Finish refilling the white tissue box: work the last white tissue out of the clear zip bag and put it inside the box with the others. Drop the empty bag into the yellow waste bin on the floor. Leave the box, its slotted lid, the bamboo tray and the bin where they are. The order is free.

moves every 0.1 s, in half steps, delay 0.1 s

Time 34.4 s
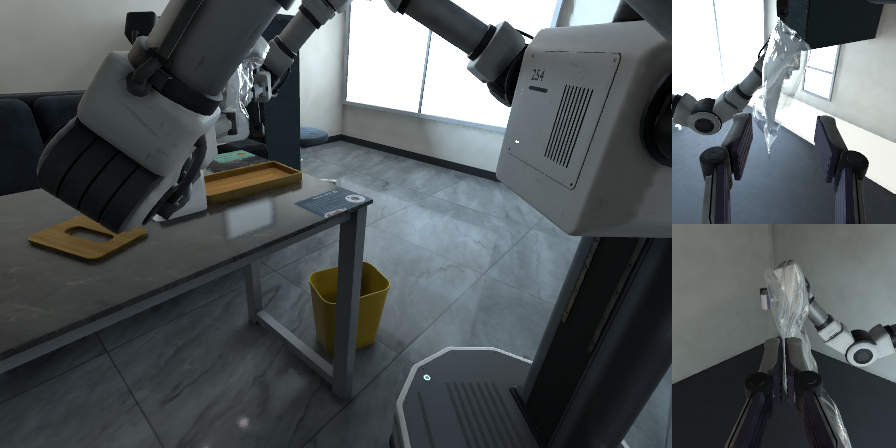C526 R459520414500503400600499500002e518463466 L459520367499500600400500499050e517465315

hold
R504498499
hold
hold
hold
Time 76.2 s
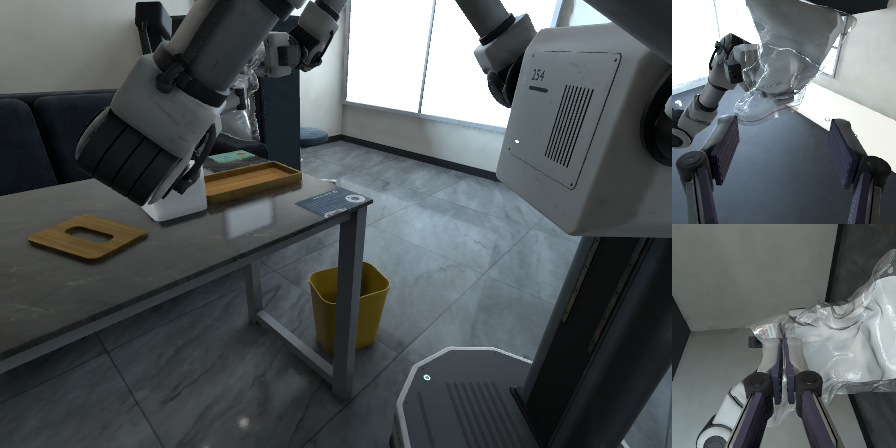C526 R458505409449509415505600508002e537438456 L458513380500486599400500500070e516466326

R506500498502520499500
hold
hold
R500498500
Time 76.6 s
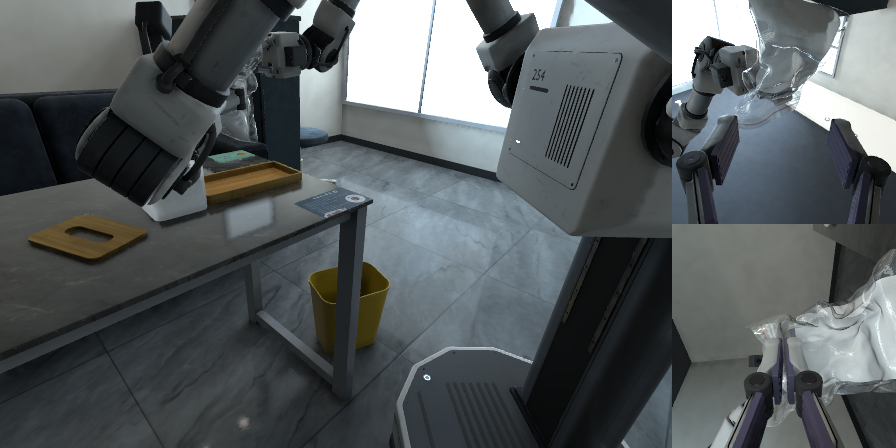C526 R459506408439510421506600508002e539437452 L458513379500486599400500500070e516466326

hold
hold
hold
R503498500
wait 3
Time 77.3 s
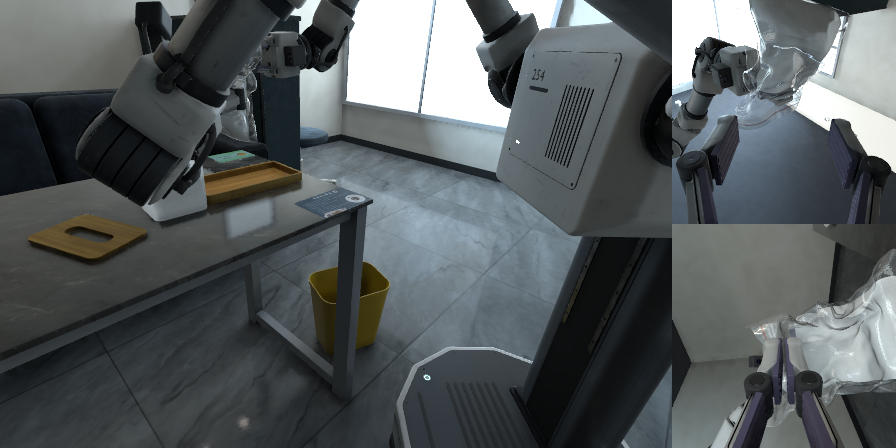C526 R459506408439510421506600508002e539437452 L457513379499486599400500499070e516466326

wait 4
R503498500498498501500 L503498500500500500497
R506498498498486501500 L504496502491500502500
R509498498500472500500 L504492505483502500496
R510498500500462500500 L505490506477504502500
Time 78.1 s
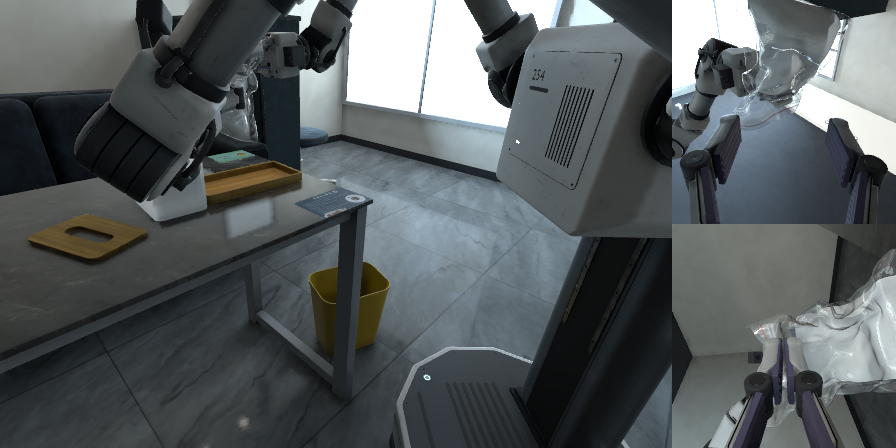C526 R459506408446509416505600508002e537438455 L458513380500492600400500500063e517464326

R511498502498460501500 L508492507476506501497
R510498500498462501500 L506492505476506501500
R510498497500462500500 L506492505477506502497
R510498497500462500500 L505490504477504502500
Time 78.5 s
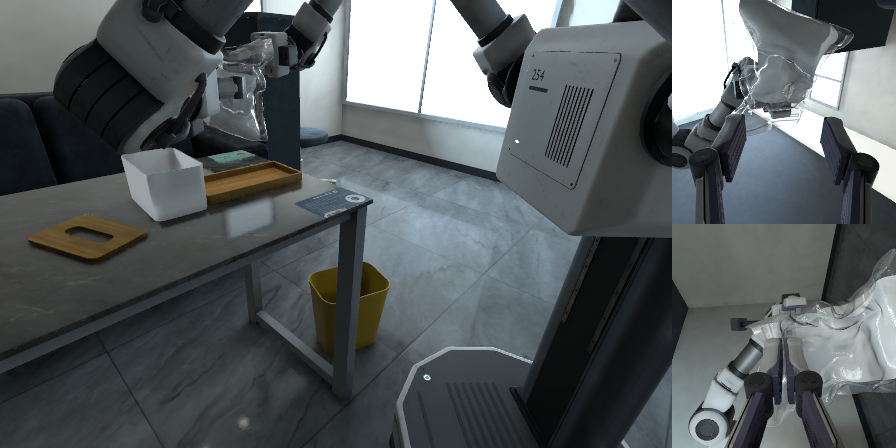C526 R461506408470509405503600508002e532444461 L458511381504508600400499504057e520459327

R510498497500462500500 L506490505477504502496
R510500497500462500500 L506490505474504502500
R510500497500462500500 L506492505474506502497
R510498497497462500500 L507490502477506502500
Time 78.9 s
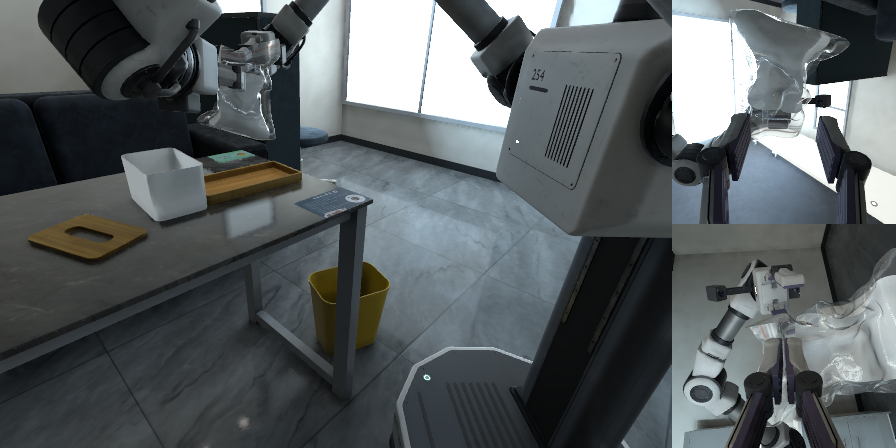C526 R462506408493509401501600509002e528448461 L459510382506523597400499507050e522456329

R511498494497462500500 L507492502477504502496
R511498494497464500500 L505490504477504502500
R511498494500462500500 L506490505476504501497
R511498494500462500500 L506490505476506501500
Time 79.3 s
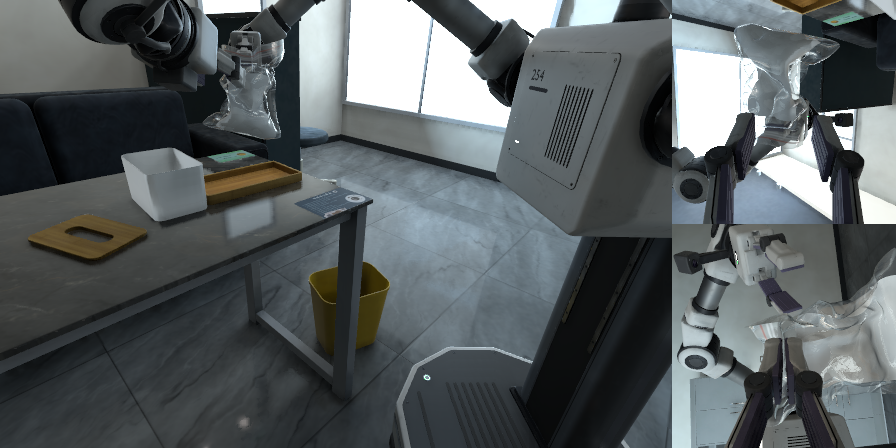C526 R464505407519508402499600508002e521457459 L460509383509538592401499510043e525452331

R511500494500464500500 L506492505477506502500
R509500496497478500500
L504496499496500501500
R504498499498498501500
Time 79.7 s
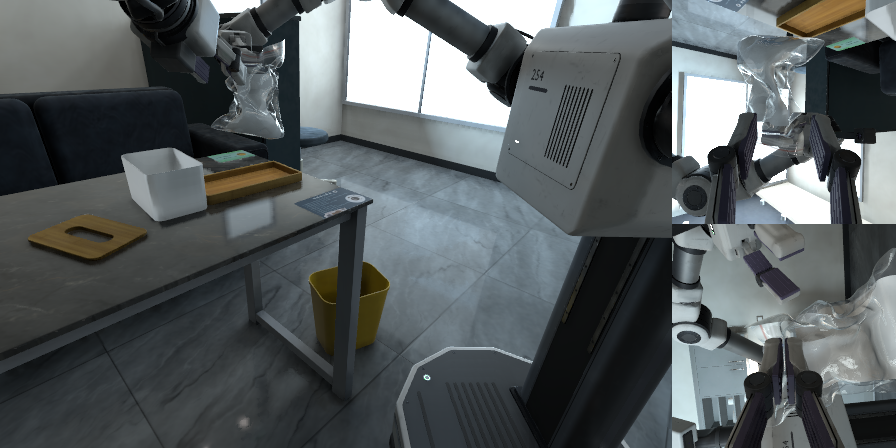C526 R465506406538508408497600507002e516465455 L460508384511549586401500513042e528449335

hold
hold
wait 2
R502498499
L503500498
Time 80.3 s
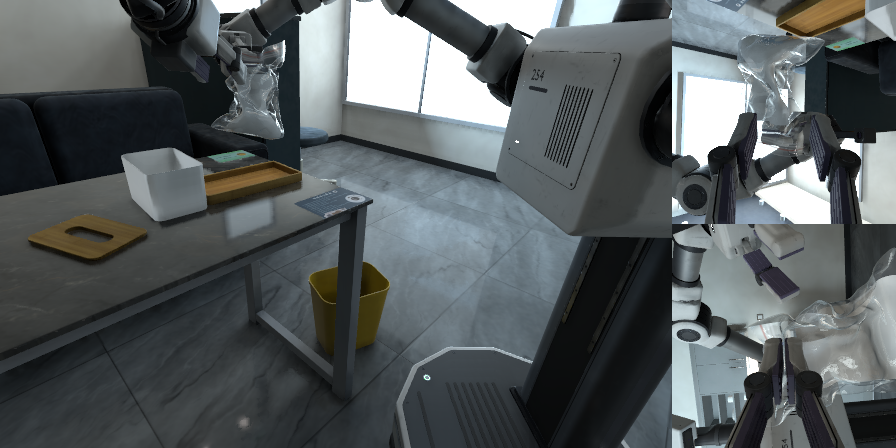C526 R465506406539508408497600507002e515465455 L460507384511549586401500513042e528449335

hold
hold
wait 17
L508508517497502500495
L512520533497504500490
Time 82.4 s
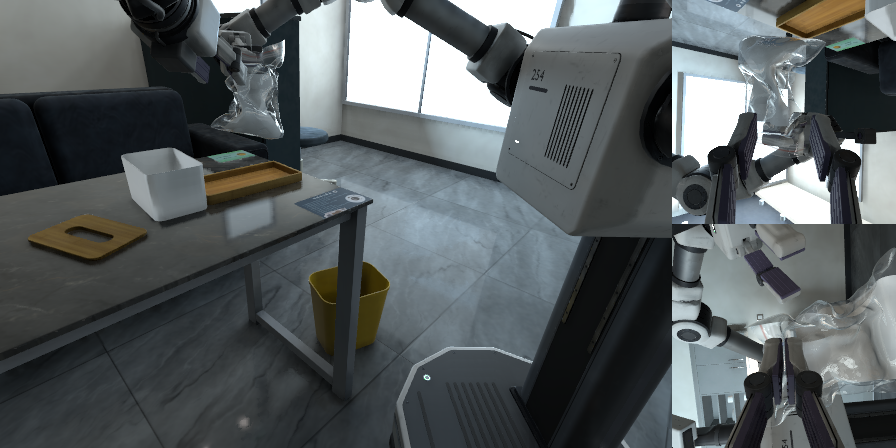C526 R465506406538508408497600507002e515466455 L460508384511549586401500513042e528449334

L516526541499506498500
L513524538500506500500
L510518530500504500500
L508514524
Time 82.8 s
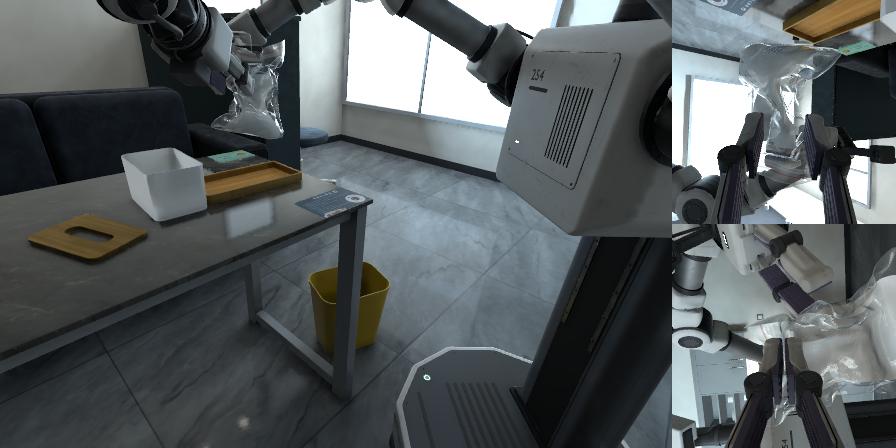C526 R465506406538508408497600507002e515466455 L463513392515550585401500517032e527452342

L507510520
L506508515
L504506509
hold
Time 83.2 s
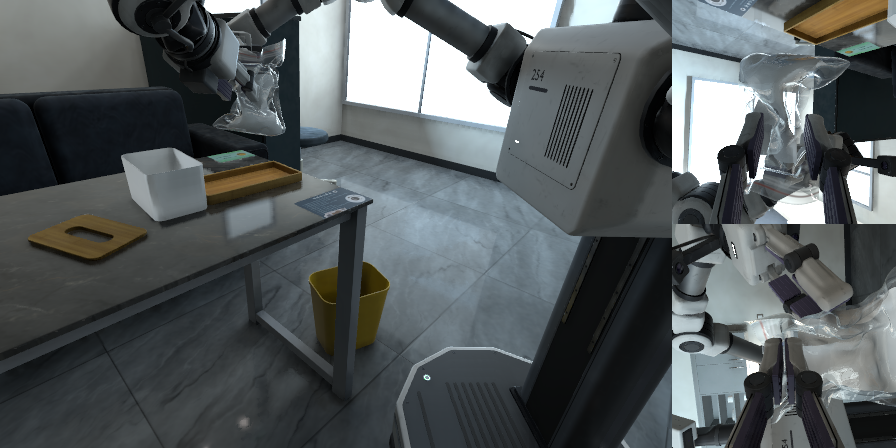C526 R465506406539508408497600507002e515466455 L463515395515550585401500517032e527452344

hold
hold
hold
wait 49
L502502499500500500497
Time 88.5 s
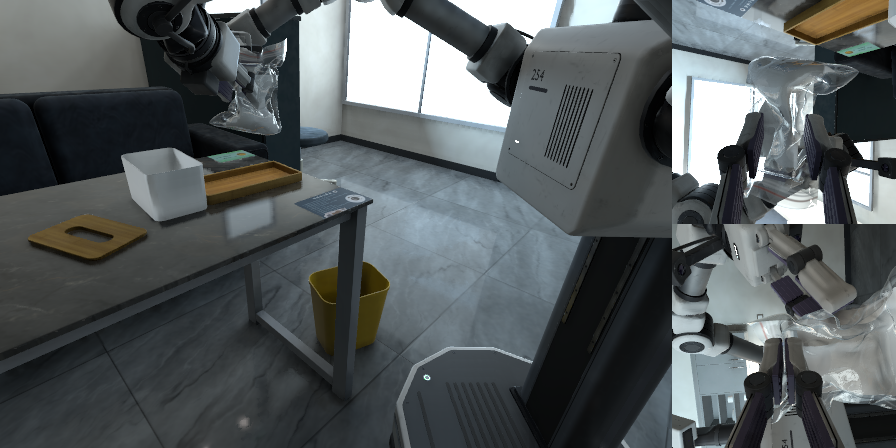C526 R465506406538508408497600507002e515466455 L463515395515550585401500517032e527452344

L500504497
L499506496
L499506496
L502506496
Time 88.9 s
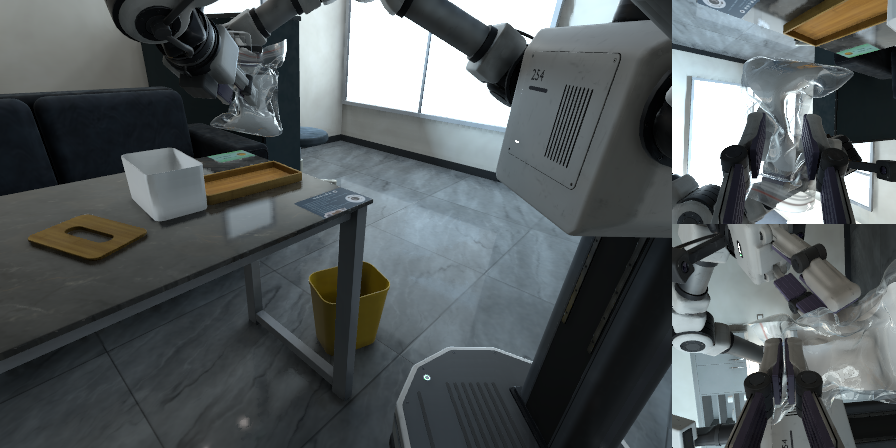C526 R465506406538508408497600507002e515466455 L463516395515550585401500517029e526453344

L503502498
hold
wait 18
L502502503501500502496
L503504508501500502493
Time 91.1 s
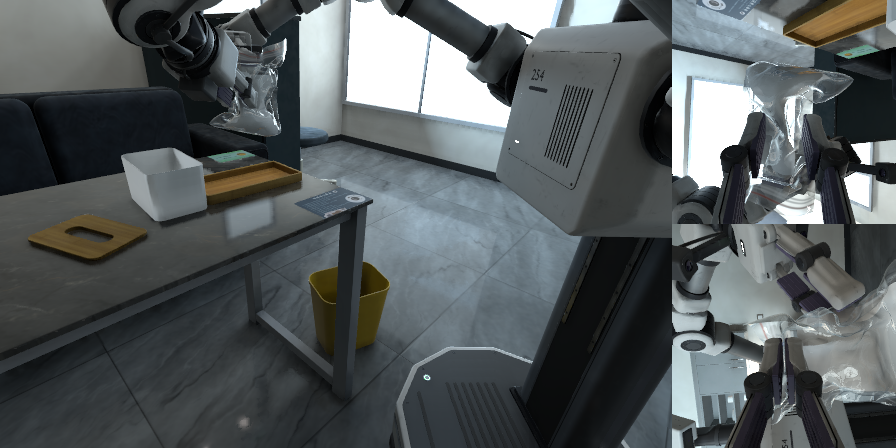C526 R465506406538508408497600507002e515466455 L463517395515550585401500517029e526454344

L503506510
L503506510
L502504506501498502500
hold
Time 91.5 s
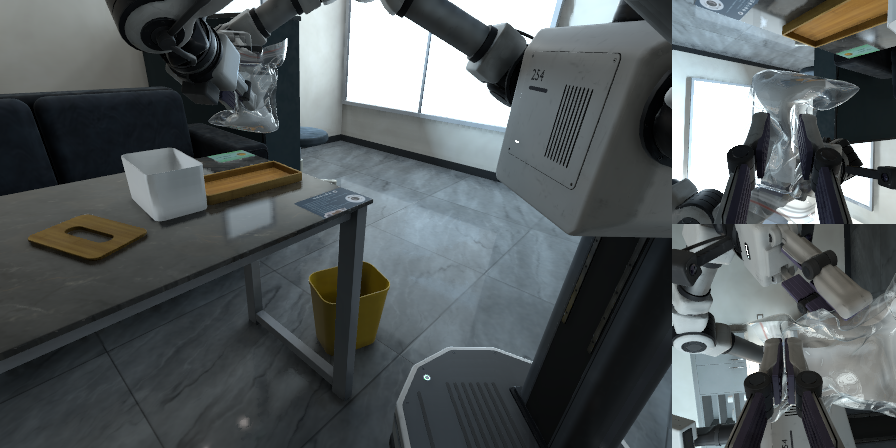C526 R465506406538508408497600507002e515466455 L463519397514550585401500517022e526454345

hold
hold
hold
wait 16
L503498500499502498490
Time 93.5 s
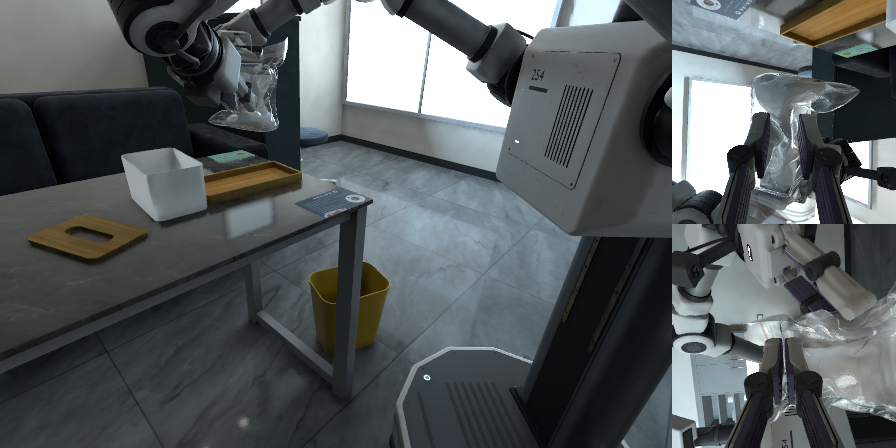C526 R465506406538508408497600507002e515466455 L463519397513550586401499516022e526454345

L501498502499502498490
L501498502500500497490
L503498500502500499494
L503496500500500500494
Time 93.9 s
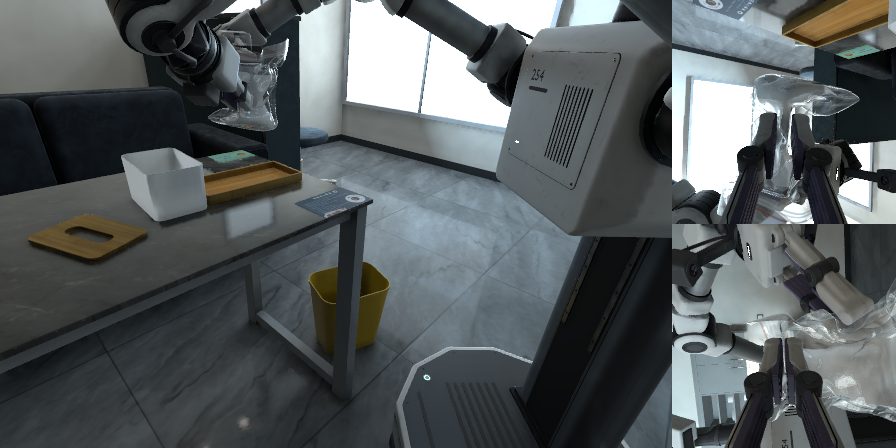C526 R465506406538508408497600507002e515466455 L463519397515550585401501517003e525455345

hold
L502498499
hold
hold
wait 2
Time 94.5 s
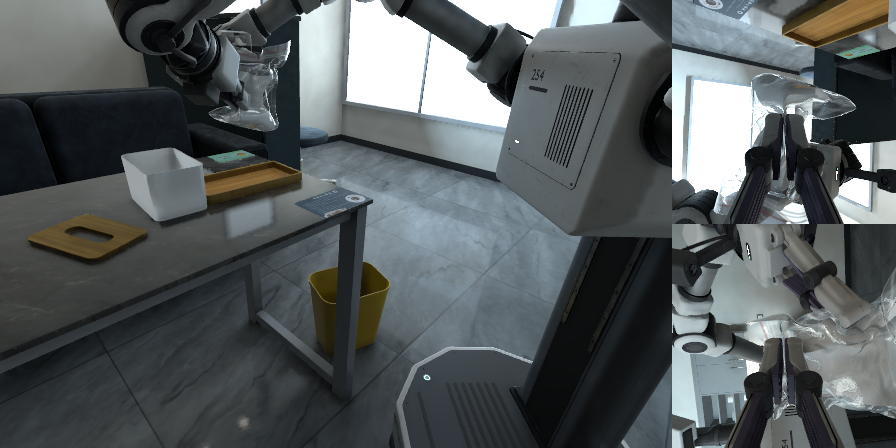C526 R465506406538508408497600507002e515466455 L463519397515550585401501517003e525455346

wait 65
R504498499510500503500 L505496496494500499500
R504496499516500505500 L505496494488500497500
R503494498520500507500 L507494492485500494500
R503494498520500510500 L506496491484500492500
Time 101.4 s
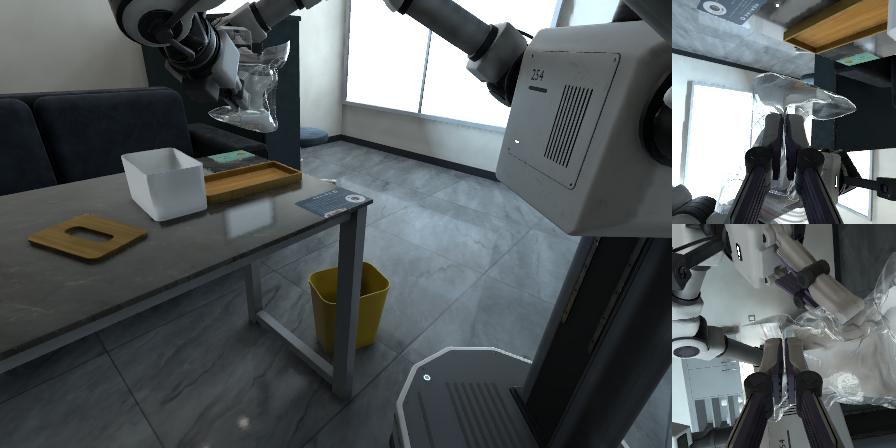C526 R465505406538517409494599516002e517463454 L463518397516555582401504516003e526454346

R502496499520500510500 L506496491482500493500
R503496498522500509500 L504496492482500493500
R503496498522500509500 L505496494484500495500
R503496498522500509500 L507496492485500494500
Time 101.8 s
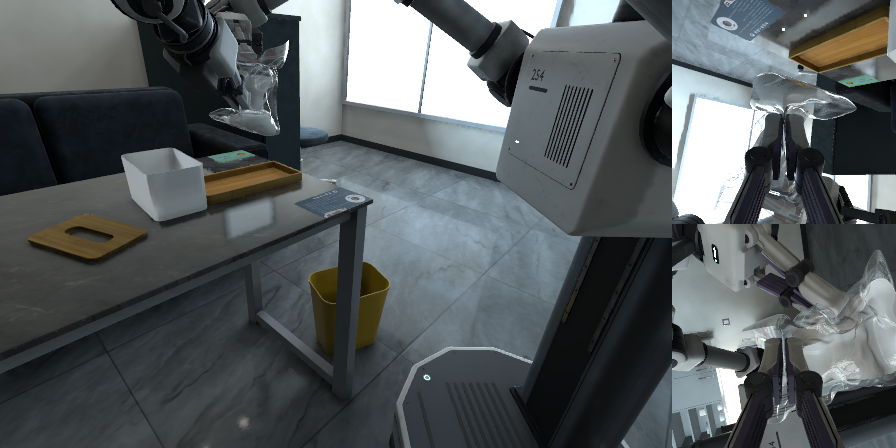C526 R465505406537532413488595530002e520458453 L463518395519563575402511516003e527453347

R503494498520500510500 L506496491484500492500
R503496498522500509500 L506496491484500492500
R503496498522500509500 L504496492484500495500
R503496498520500507500 L504496492484500495500
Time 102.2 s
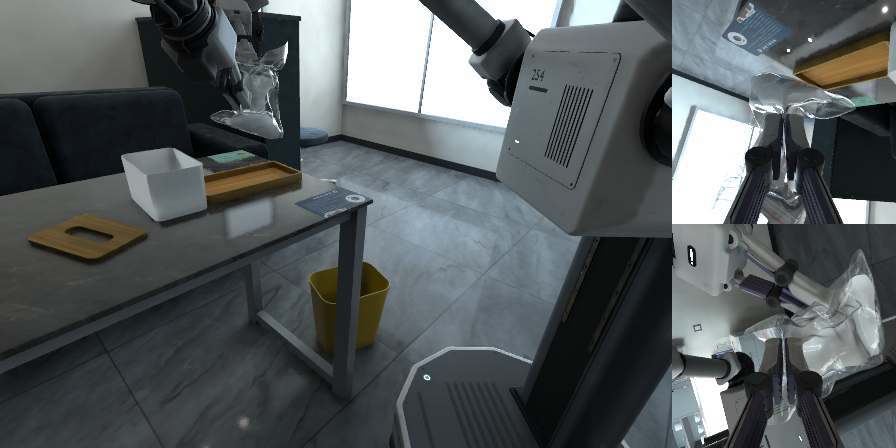C526 R465504406535545417483590541002e522455451 L464517394522569569402516514003e527453348

R503494498519500508500 L506494491482500493500
R503494498520500510500 L506496491484500492500
R503496498522500509500 L504496489485500494500
R503496498520500507500 L506498491485500494500
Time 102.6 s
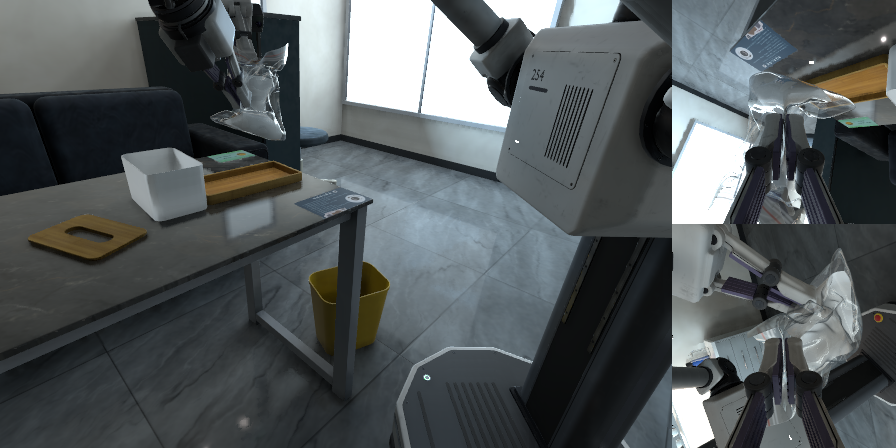C526 R465504406532557424478582553002e524452449 L464517392525576560403522512003e527454349

R503496498512500506500 L505498494
R504498499505500504500 L503500498494500499500
hold
R503498500
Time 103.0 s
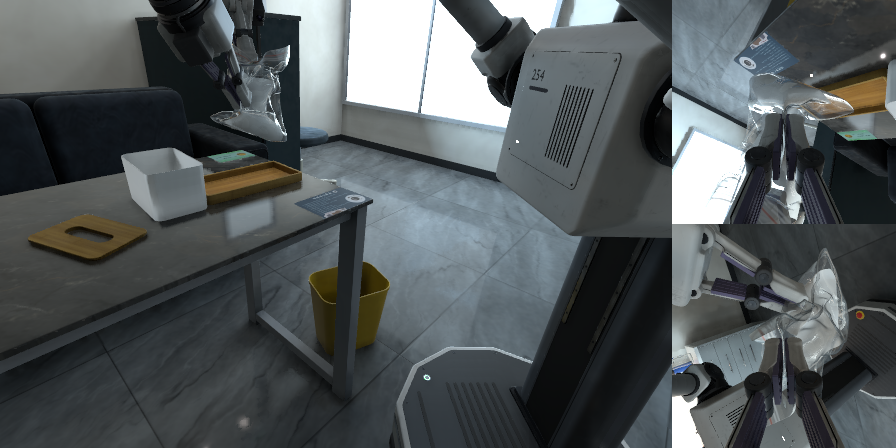C526 R465504406530564429475577559002e526449446 L464516391526579556404525510003e527455350

hold
L503498498
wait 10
L503502498
L502506493500502500500
L501508492
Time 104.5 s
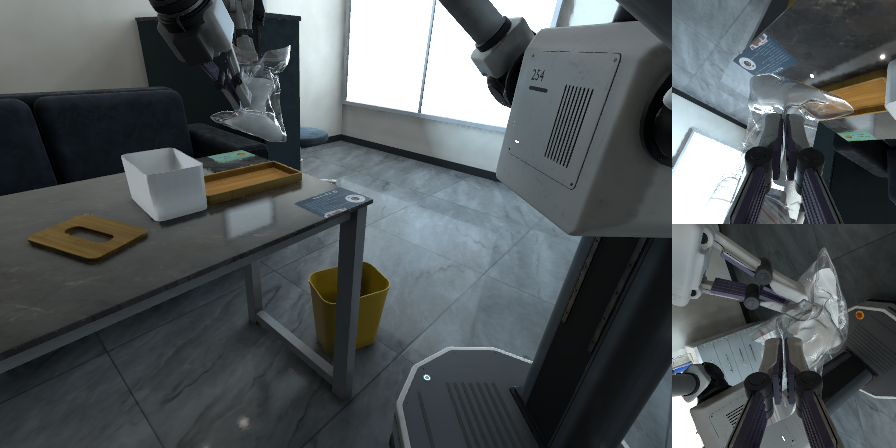C526 R465504406530564429475577559002e526449447 L464517391526579556404525510003e527454350

L501508492
L501510492
L503508490500500500500
L502506493
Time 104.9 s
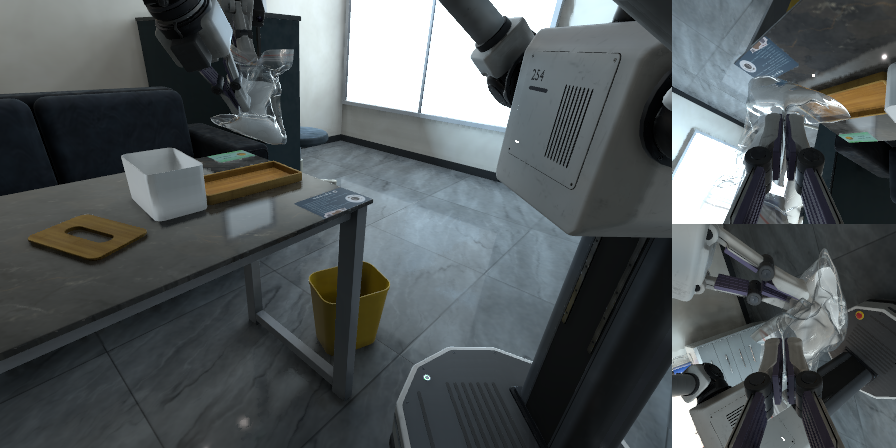C526 R465504405530564429475577559002e526449446 L464518390527579556404525511003e526455349

hold
hold
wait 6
L501504494
L501506492
